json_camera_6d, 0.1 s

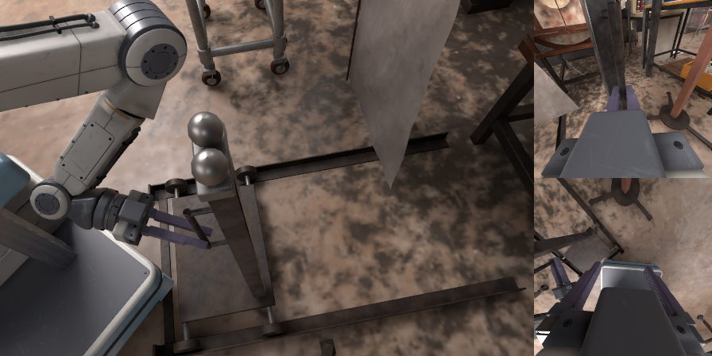R -201 244 361, 5 46 88, -57 74 -35, 80. L -109 101 624, 95 30 9, -23 87 -44, 12. Camera 1186, -5 -46 -88
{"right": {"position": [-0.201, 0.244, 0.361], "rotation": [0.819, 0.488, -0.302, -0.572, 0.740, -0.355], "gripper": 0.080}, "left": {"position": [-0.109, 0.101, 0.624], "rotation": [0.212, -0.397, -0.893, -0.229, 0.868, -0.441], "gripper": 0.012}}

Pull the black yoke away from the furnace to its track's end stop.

{"right": {"position": [-0.202, 0.244, 0.361], "rotation": [0.819, 0.488, -0.303, -0.572, 0.740, -0.354], "gripper": 0.080}, "left": {"position": [-0.121, 0.104, 0.622], "rotation": [0.223, -0.391, -0.893, -0.236, 0.867, -0.438], "gripper": 0.000}}
